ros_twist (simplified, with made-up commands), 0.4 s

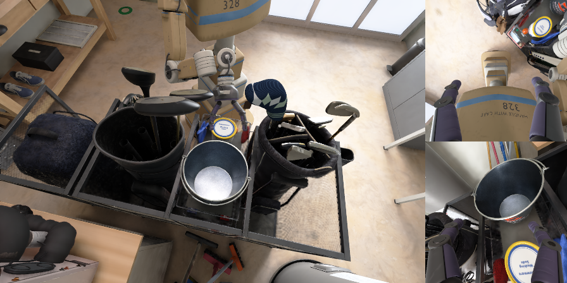R 505 -349 998, 71 -39 -58, -69 -55 -47, 121, tips 0 -69 146, 0 69 146. L 284 -10 1276, 0 0 -100, 0 -100 0, 126, tips 0 75 146, 0 -74 147. Camera 771 -607 1612, -36 26 -90, 54 84 3

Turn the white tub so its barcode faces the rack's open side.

right_twist: {linear: {x: -0.002, y: 0.097, z: -0.028}, angular: {x: 0.55, y: -0.08, z: -0.43}}
right_gripper: {position: 0.122}
right_thumb: {thumb_x: 0.000, thumb_y: 0.000, thumb_z: 0.000}
right_index: {index_x: 0.000, index_y: 0.000, index_z: 0.000}
left_twist: {linear: {x: 0.000, y: 0.000, z: 0.000}, angular: {x: 0.00, y: 0.00, z: 0.00}}
left_gripper: {position: 0.126}
left_thumb: {thumb_x: 0.000, thumb_y: 0.000, thumb_z: 0.000}
left_index: {index_x: 0.000, index_y: 0.000, index_z: 0.000}
